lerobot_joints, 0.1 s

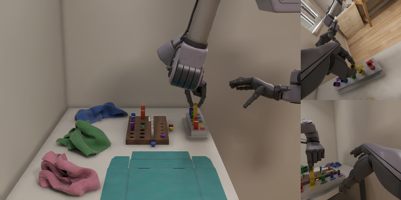R joints 16 -7 59 91 -66 -66, 489 61 131, -6 89 -44, 70 35 62, 96, tips 15 -12 123, 26 105 124, 5 106 125, -16 106 122, -40 102 103. L joints 1 16 104 53 -97 -75, 389 247 120, 0 0 -100, -7 100 0, 5, tips 16 -31 125, 21 -58 125, 5 -45 63, -12 -43 56, -28 -40 51. Torso joints 708. Base. Camera -1129 424 533, 97 0 -25, 0 -100 0
{"right_j1.pos": 16.0, "right_j2.pos": -6.6, "right_j3.pos": 59.2, "right_j4.pos": 91.4, "right_j5.pos": -65.8, "right_j6.pos": -66.2, "right_grip.pos": 100, "right_thumb_x.pos": 15.1, "right_thumb_y.pos": -12.1, "right_thumb_z.pos": 123.1, "right_index_x.pos": 25.9, "right_index_y.pos": 105.5, "right_index_z.pos": 124.4, "right_middle_x.pos": 5.0, "right_middle_y.pos": 106.4, "right_middle_z.pos": 125.3, "right_ring_x.pos": -16.1, "right_ring_y.pos": 106.2, "right_ring_z.pos": 121.7, "right_little_x.pos": -39.7, "right_little_y.pos": 102.0, "right_little_z.pos": 103.2, "left_j1.pos": 1.5, "left_j2.pos": 15.6, "left_j3.pos": 103.9, "left_j4.pos": 53.3, "left_j5.pos": -97.4, "left_j6.pos": -74.9, "left_grip.pos": 5, "left_thumb_x.pos": 15.8, "left_thumb_y.pos": -31.4, "left_thumb_z.pos": 124.5, "left_index_x.pos": 21.4, "left_index_y.pos": -58.1, "left_index_z.pos": 125.4, "left_middle_x.pos": 5.0, "left_middle_y.pos": -44.7, "left_middle_z.pos": 63.0, "left_ring_x.pos": -11.8, "left_ring_y.pos": -42.7, "left_ring_z.pos": 55.8, "left_little_x.pos": -27.8, "left_little_y.pos": -40.4, "left_little_z.pos": 50.5, "t1.pos": 708.1, "forward.pos": 0.0, "left.pos": 0.0, "turn_left.pos": 0.0}

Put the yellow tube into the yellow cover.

{"right_j1.pos": 16.1, "right_j2.pos": -6.6, "right_j3.pos": 59.2, "right_j4.pos": 91.4, "right_j5.pos": -65.8, "right_j6.pos": -66.2, "right_grip.pos": 100, "right_thumb_x.pos": 15.0, "right_thumb_y.pos": -12.0, "right_thumb_z.pos": 123.1, "right_index_x.pos": 25.9, "right_index_y.pos": 105.4, "right_index_z.pos": 124.4, "right_middle_x.pos": 5.0, "right_middle_y.pos": 106.3, "right_middle_z.pos": 125.3, "right_ring_x.pos": -16.1, "right_ring_y.pos": 106.2, "right_ring_z.pos": 121.8, "right_little_x.pos": -39.7, "right_little_y.pos": 102.0, "right_little_z.pos": 103.2, "left_j1.pos": 1.5, "left_j2.pos": 15.2, "left_j3.pos": 102.8, "left_j4.pos": 52.7, "left_j5.pos": -96.7, "left_j6.pos": -75.9, "left_grip.pos": 0, "left_thumb_x.pos": 17.6, "left_thumb_y.pos": -42.9, "left_thumb_z.pos": 121.3, "left_index_x.pos": 20.4, "left_index_y.pos": -46.3, "left_index_z.pos": 120.8, "left_middle_x.pos": 5.0, "left_middle_y.pos": -44.8, "left_middle_z.pos": 62.9, "left_ring_x.pos": -11.6, "left_ring_y.pos": -42.7, "left_ring_z.pos": 55.7, "left_little_x.pos": -27.6, "left_little_y.pos": -40.5, "left_little_z.pos": 50.4, "t1.pos": 708.1, "forward.pos": 0.0, "left.pos": 0.0, "turn_left.pos": 0.0}
